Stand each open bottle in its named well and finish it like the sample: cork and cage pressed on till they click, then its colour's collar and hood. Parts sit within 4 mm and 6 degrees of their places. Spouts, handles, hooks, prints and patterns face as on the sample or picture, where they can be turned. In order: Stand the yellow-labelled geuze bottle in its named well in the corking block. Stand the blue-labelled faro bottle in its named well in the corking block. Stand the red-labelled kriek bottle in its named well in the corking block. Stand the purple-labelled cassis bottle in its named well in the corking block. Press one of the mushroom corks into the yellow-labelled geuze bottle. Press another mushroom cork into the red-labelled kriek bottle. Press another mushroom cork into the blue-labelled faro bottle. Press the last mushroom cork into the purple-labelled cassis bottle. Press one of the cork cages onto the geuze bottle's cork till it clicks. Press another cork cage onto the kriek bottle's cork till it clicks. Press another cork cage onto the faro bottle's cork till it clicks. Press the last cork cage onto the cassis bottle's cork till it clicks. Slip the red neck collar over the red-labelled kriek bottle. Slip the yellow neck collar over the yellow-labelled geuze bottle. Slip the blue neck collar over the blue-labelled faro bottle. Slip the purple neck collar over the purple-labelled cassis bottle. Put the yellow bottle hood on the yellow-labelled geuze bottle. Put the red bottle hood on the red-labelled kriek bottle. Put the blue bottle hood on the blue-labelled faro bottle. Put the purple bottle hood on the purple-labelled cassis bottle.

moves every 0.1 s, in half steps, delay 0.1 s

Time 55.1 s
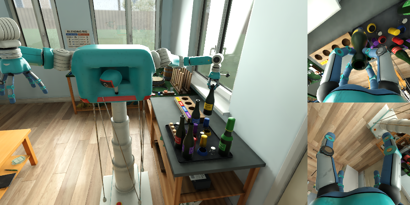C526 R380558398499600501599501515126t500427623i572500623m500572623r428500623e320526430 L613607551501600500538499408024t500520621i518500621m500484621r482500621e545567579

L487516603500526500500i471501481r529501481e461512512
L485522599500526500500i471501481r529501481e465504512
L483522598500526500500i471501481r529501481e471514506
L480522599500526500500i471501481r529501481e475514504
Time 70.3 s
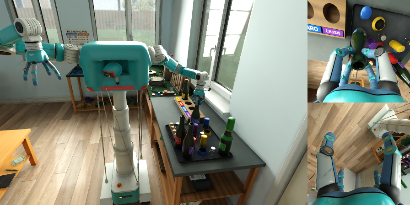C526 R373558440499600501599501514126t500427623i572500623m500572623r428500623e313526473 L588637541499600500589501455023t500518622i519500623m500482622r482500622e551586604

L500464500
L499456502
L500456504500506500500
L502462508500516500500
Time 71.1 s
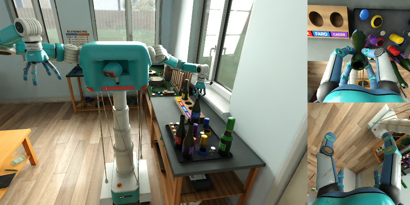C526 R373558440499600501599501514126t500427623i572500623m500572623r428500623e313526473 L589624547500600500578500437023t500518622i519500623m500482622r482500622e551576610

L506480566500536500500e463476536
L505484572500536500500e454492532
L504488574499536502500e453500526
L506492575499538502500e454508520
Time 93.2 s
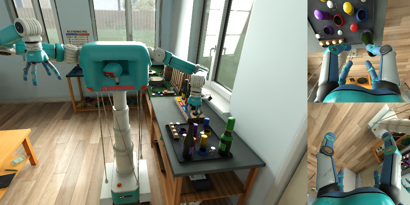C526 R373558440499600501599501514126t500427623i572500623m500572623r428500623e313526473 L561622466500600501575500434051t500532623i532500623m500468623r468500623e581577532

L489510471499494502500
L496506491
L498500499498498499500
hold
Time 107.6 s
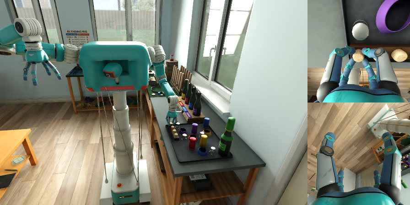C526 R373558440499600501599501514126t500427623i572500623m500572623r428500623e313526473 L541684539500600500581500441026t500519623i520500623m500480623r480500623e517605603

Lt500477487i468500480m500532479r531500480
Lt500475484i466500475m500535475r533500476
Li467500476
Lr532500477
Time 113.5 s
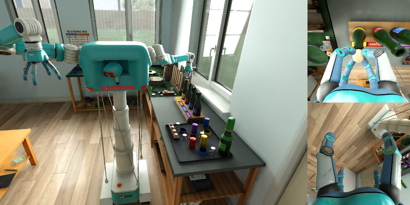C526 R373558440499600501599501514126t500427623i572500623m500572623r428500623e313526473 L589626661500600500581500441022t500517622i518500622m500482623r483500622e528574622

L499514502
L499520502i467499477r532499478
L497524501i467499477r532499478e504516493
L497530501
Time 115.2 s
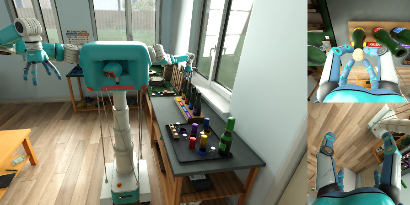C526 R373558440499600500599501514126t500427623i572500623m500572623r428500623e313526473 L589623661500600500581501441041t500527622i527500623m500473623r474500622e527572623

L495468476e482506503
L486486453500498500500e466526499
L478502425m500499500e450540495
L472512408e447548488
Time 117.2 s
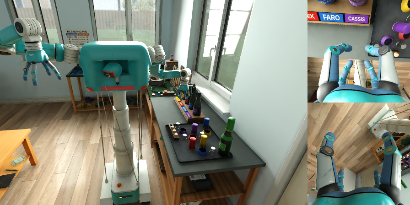C526 R373558440499600501599501514126t500427623i572500623m500572623r428500623e313526473 L563642563500600501584500445045t500529623i530500623m500471623r471500623e508602608

L467542408e550506489
L461544411e555504488
L454548416499498502500e556508483
L446552425e539516476
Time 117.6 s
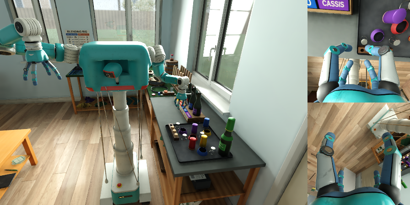C526 R373558440499600501599501514126t500427623i572500623m500572623r428500623e313526473 L555652543500600501584500446045t500529623i530500623m500471623r471500623e520603604

L443558435e527520474
L450568451498498499500e507524472
L463576465
L479566484
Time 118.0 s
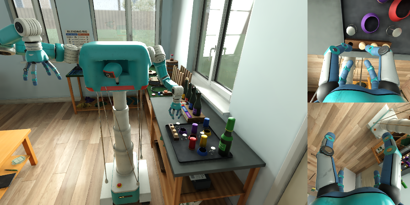C526 R373558440499600501599501514126t500427623i572500623m500572623r428500623e313526473 L544666530500600501585500447045t500529623i529500623m500471623r471500623e522609598

L493550496
L499526502
hold
hold
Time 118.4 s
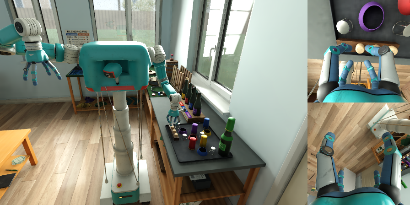C526 R373558440499600501599501514126t500427623i572500623m500572623r428500623e313526473 L542675528500600500585500447045t500529623i529500623m500471623r471500623e521610597

hold
L502516497t500496500i497500501m500504501r504500500
L501534494i496500501
L499538495t500499500i499500500m500501500r502500500
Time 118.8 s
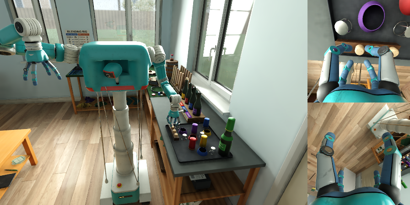C526 R373558440499600501599501514126t500427623i572500623m500572623r428500623e313526473 L542679527500600500585500447040t500526623i528500623m500473624r473500623e521611595

L498532499t500494498i492500497m500508497r508500497
L500518500t500499500i498500500m500502500r501500500
hold
Lm500498501
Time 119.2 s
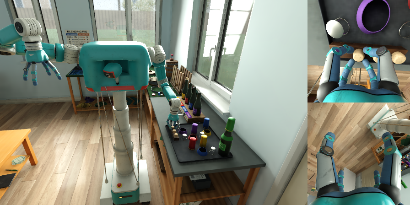C526 R373558440499600501599501514126t500427623i572500623m500572623r428500623e313526473 L542684527500600500585500447035t500524623i525500623m500476623r476500623e520612594

Lt500496500i497500500m500504500r503500500
Lt500490500i489500500m500506500r510500500
Lt500495500i494500500r510500500
Lt500495500i494500500m500505500r505500500
Lt500495498i492500497m500508497r506500497
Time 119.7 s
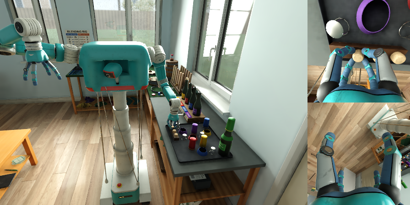C526 R373558440499600501599501514126t500427623i572500623m500572623r428500623e313526473 L542684527500600500585500447026t500519624i520500624m500479624r481500624e520612594

Lt500485492i478500488m500521489r520500489
Lt500478486i468500478m500531479r531500479
Lt500477485i468500477m500532478r531500478
Li467500476m500533477r532500477
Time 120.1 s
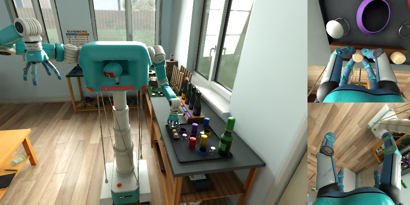C526 R373558440499600501599501514126t500427623i572500623m500572623r428500623e313526473 L542684527500600500585500447022t500516622i518500623m500481623r483500623e520612594

Lt500477485i467500476m500534476r532500476
Li466500476
L500494500
L500474500
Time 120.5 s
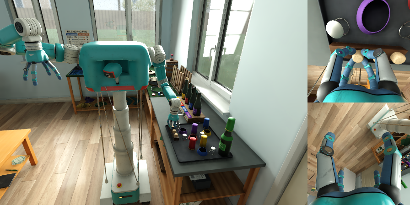C526 R373558440499600501599501514126t500427623i572500623m500572623r428500623e313526473 L542684527500600500585500447022t500516622i518500623m500481623r483500622e520612594

L502452501
L502430504
L504416509
L518416533
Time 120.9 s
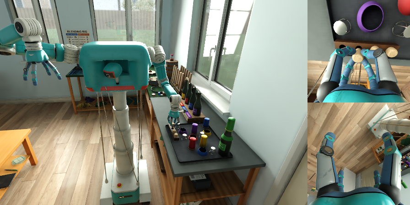C526 R373558440499600501599501514126t500427623i572500623m500572623r428500623e313526473 L543672528500600500585500447022t500516622i518500623m500481623r483500622e522609598

L532424557e504454549
L538436575
L542444584500498500500
L543448587
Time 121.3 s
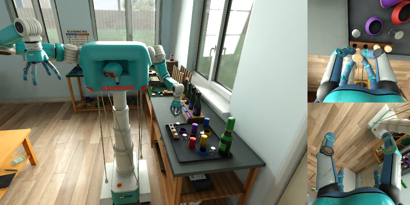C526 R373558440499600501599501514126t500427623i572500623m500572623r428500623e313526473 L549657541500600500585500447022t500516622i518500623m500481623r483500622e522596610

L542450588
L542452588e468440544
L542452591e448468526
L541454590e441492510
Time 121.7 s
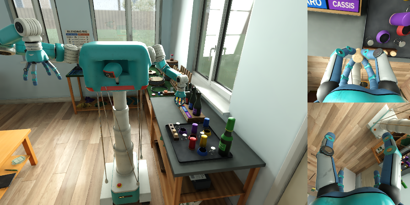C526 R373558440499600501599501514126t500427623i572500623m500572623r428500623e313526473 L559646560500600500585500448022t500516622i518500623m500481623r483500622e516584620

L540454592e444504501
L541454590e460512493
L541454590e475516491
L540456592e490504497
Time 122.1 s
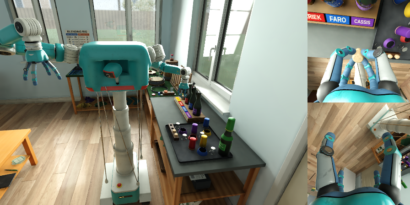C526 R373558440499600501599500514126t500427623i572500623m500572623r428500623e313526473 L568636580500600500585500448022t500516622i518500623m500481623r483500622e506585619

L540456592e502484508
L541454593502500501500e514486508
L540454592e520482509
L541454590e523468516
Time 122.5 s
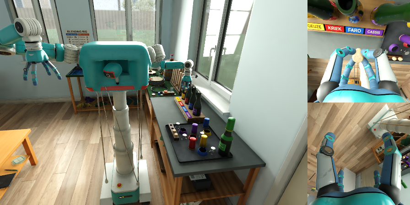C526 R373558440499600501599500514126t500427623i572500623m500572623r428500623e313526473 L577627601500600500585500448022t500516622i518500623m500481623r483500622e508582621

L541452590500500500500e529458519
L543450589e533460514
L543450587e539470508
L539456577e539478504
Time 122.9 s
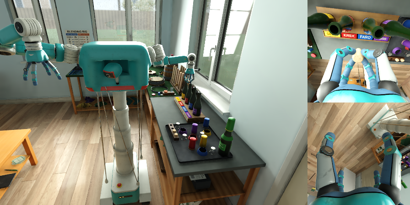C526 R373558440499600501599500514126t500427623i572500623m500572623r428500623e313526473 L586616620500600500585500447022t500516622i518500623m500481623r483500622e516574624

L532464564t500478486i466499476m500534475r532499477e538482501
L524478543e528488500
L513496526
hold
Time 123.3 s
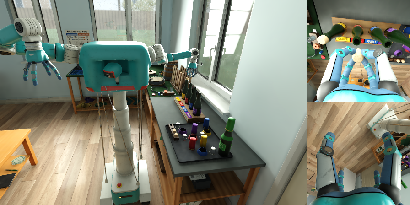C526 R373558440499600501599500514126t500427623i572500623m500572623r428500623e313526473 L592610632500600500585500447022t500516622i518500623m500481623r483500622e522571624

L501500503
hold
hold
L503512499
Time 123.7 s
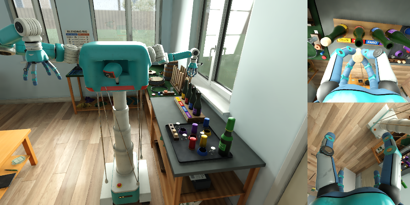C526 R373558440499600501599500514126t500427623i572500623m500572623r428500623e313526473 L593611633500600500585500447022t500516622i518500623m500481623r483500622e522571624

L504526500
L503534499
L500538500
L500540500i466499476m501534475r532499477
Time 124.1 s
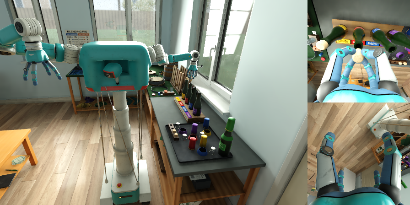C526 R373558440499600501599501514126t500427623i572500623m500572623r428500623e313526473 L594618633500600500585500447022t500516622i518500623m500481623r483500622e522574623

L498538499i466499476m501534475r532499477
L500534500i466499476m501534475r532499477e499522490
L500528500i466499476m501534475r532499477e500520491
L500520500i466499476m501534475r532499477e501514494
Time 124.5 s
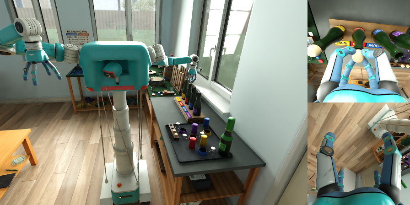C526 R373558440499600501599501514126t500427623i572500623m500572623r428500623e313526473 L593626633500600500585500448022t500516622i518500623m500481623r483500622e522578622

L500514500i466499476m501534475r532499477
L500518500i466499476m501534475r532499477
L500524500i466499476m501534476r532499477
L500526500i466499476m501534476r532499477
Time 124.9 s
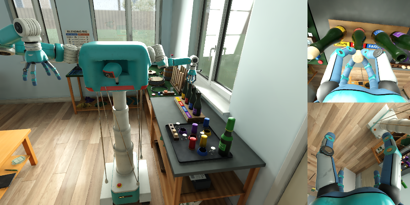C526 R372559440500600501599500514126t500427623i572500623m500572623r428500623e313526473 L594627633501600501585500447021t500516622i518500622m500481622r483500622e522579621

L500530500t500477485m500533477
L500532500
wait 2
L499514502t500488494i481500491m500519491r518500491
L500502500t500500501i499500500m500501500r501500500
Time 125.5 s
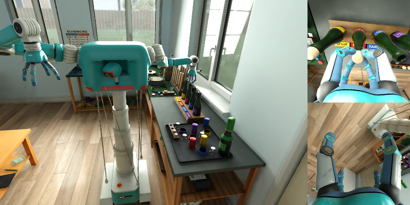C526 R372559440500600501599500514126t500427623i572500623m500572623r428500623e313526473 L594627633501600501585500447021t500515622i518500622m500481622r483500622e522578621

L500500500t500501500i501500500m500499500r499500500
Lt500502500i502500500m500498500r498500500
L498498499t500503499i503500499m500497499r498500499
L500490500t500509500i508500500m500493500r492500500
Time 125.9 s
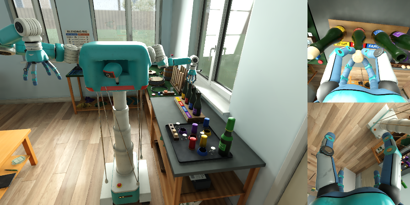C526 R373558440499600501599500514126t500427623i572500623m500572623r428500623e313526473 L593626633500600500585500448027t500518623i520500623m500478623r480500622e522578622

L500474500t500511500i510500500m500491500r491500500
L498460499t500508501m500495501r492500501
L495460493i504500501
L491470479i501500500
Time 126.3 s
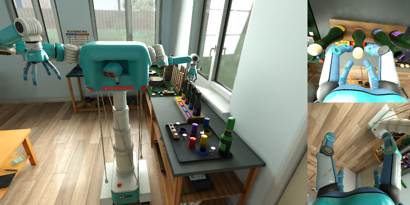C526 R373558440499600500599500514126t500427623i572500623m500572623r428500623e313526473 L593621633500600500585500448044t500528623i529500623m500471623r472500623e521575623

L481484457500502500500e480514498
L467496433
L458506416
L455512410
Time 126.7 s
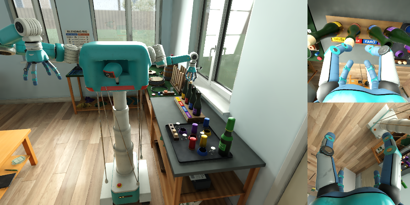C526 R373558440499600500599501514126t500427623i572500623m500572623r428500623e313526473 L588618622500600501585500447045t500529623i529500623m500471623r471500623e515579622

L457520406500502500500e469540482
L459528407e473546478
L459536410499502502500m500499500e477544475
L461542411e481544473
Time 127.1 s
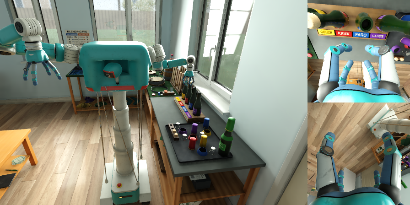C526 R373558440499600501599501514126t500427623i572500623m500572623r428500623e313526473 L578624601500600501584500446045t500529623i529500623m500471623r471500623e509588618

L464546413498502499500e483544469
L464548413498502499500e482546467
L464550413e486546464
L464548413500502500500e490540465
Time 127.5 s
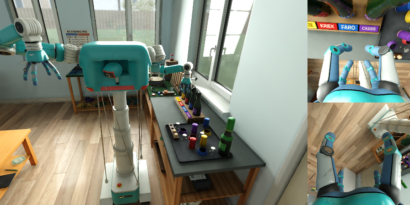C526 R373558440499600501599501514126t500427623i572500623m500572623r428500623e313526473 L570634582500600500583500445046t500529623i529500623m500470623r471500623e505598611

L466546414e497524477
L464548413500502500500e502520480
L464548413e512518484
L464546413499502502500e521516487
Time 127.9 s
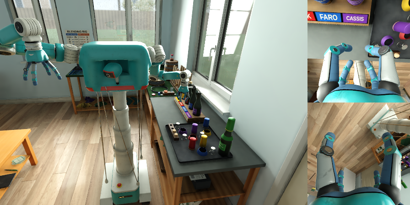C526 R373558440499600500599501514126t500427623i572500623m500572623r428500623e313526473 L562645563500600501583500444046t500529623i529500623m500470623r471500623e506603606

L467546412e536510489
L466546414500502500500e550508489
L466548414e559510485
L466548414e567514476
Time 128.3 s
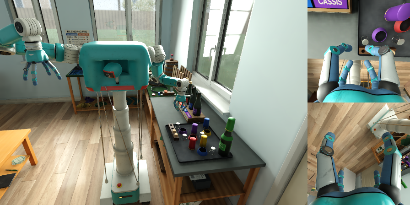C526 R373558440499600500599501514126t500427623i572500623m500572623r428500623e313526473 L554656543500600501582500442046t500529623i529500623m500470623r471500623e516606603

L466550414498502499500e561522461
L467552417e554528450
L472548424499502502500e543528444
L478542434e539522448
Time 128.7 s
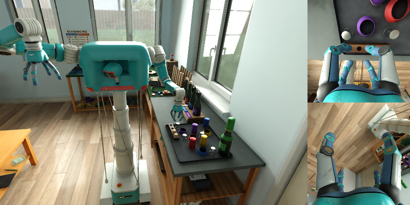C526 R373558440499600501599500514126t500427623i572500623m500572623r428500623e313526473 L547668524500600500581500442046t500529623i529500623m500470623r471500623e528611593

L484536456e524516463
L491528479500502500500
L495514493
L499502497
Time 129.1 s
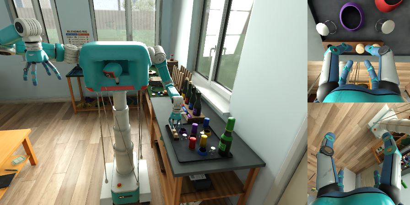C526 R373558440499600501599501514126t500427623i572500623m500572623r428500623e313526473 L544675516500600501581501441046t500529623i529500623m500470623r471500623e531614587

hold
hold
L498514499t500496500i496500500m500504500r504500500
L497532498t500496499i495500499m500506499r505500499
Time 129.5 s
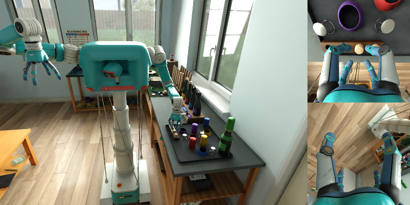C526 R373558440499600501599501514126t500427623i572500623m500572623r428500623e313526473 L544676516500600500581501441045t500529623i529500623m500470623r471500623e531614586

L498538499t500488496i483500494m500518494r517500494
L499532502t500497499i497500499m500504499r503500499
L499518502t500492497i489500496m500511496r511500496
Lt500505502i507500503m500493503r493500503
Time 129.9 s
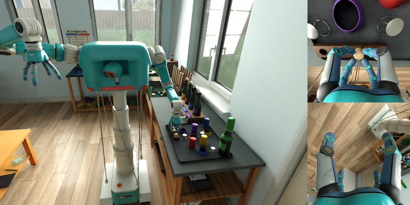C526 R373558440499600501599501514126t500427623i572500623m500572623r428500623e313526473 L544683515500600500581501441027t500521621i519500620m500481621r481500620e530615585

Lt500506503i507500504r492500504
Lt500501501i501500501m500500501r499500501
Lt500488495i483500492m500518492r517500492
Lt500477488i469500482m500531482r531500482
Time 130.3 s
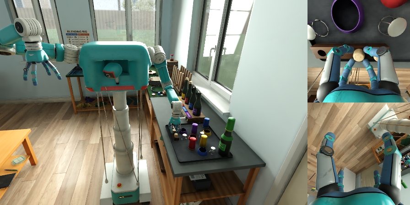C526 R373558440499600501599501514126t500427623i572500623m500572623r428500623e313526473 L544684515500600500581501441031t500523623i522500622m500479622r478500622e530615585

Lt500501501i503500502m500497502r497500502
Lt500494498i491500497m500509497r510500497
Lt500484492i478500488m500521488r522500488
Lt500478487i470500480m500530479r530500479
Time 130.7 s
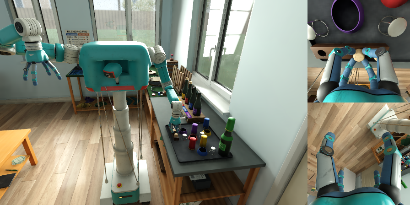C526 R373558440499600501599501514126t500427623i572500623m500572623r428500623e313526473 L544684515500600500581501441024t500520622i519500622m500483622r482500622e530615585

hold
hold
L500476500r528500481
L500450500
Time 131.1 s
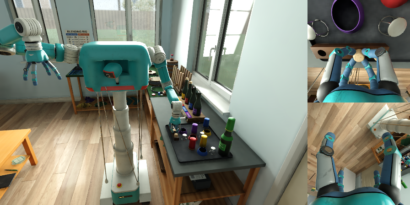C526 R373558440499600501599501514126t500427623i572500623m500572623r428500623e313526473 L544683515500600500581501441022t500519621i518500621m500484621r483500621e530615585

L502426504e525480517
L506412513e541468526
L516412537e535458540
L528418560
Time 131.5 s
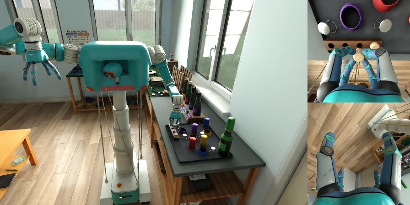C526 R373558440499600501599501514126t500427623i572500623m500572623r428500623e313526473 L545667517500600500580500441022t500519621i518500621m500484621r483500621e537608591

L537428572
L545438579
L550444582
L550448582500498500500e478438563
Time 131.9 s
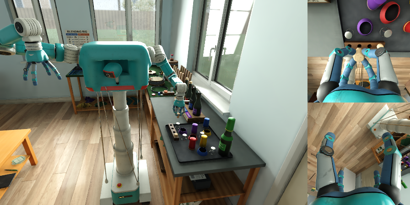C526 R373558440499600501599501514126t500427623i572500623m500572623r428500623e313526473 L554652534500600500580501441022t500519621i518500621m500484621r483500621e538594606

L550448582e470442557
L551450584e470442549
L552450583e458464538
L550450582e446494522
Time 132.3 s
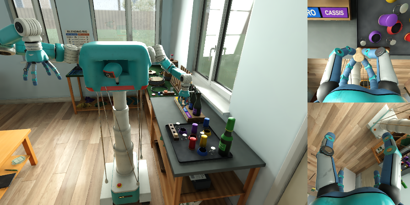C526 R373558440499600501599501514126t500427623i572500623m500572623r428500623e313526473 L565641552500600500581500441022t500519621i518500621m500484621r483500621e530583617

L550450586e453500514
L548452585e465498510
L548452585e480484511
L549452583e491482511
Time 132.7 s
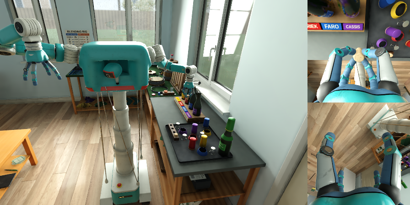C526 R373558440499600501599500514126t500427623i572500623m500572623r428500623e313526473 L576630570500600500581500441022t500519621i518500621m500484621r483500621e522581620

L550450586e499486506
L548448585e506474510
L547448582e513460514
L549446579e521458512
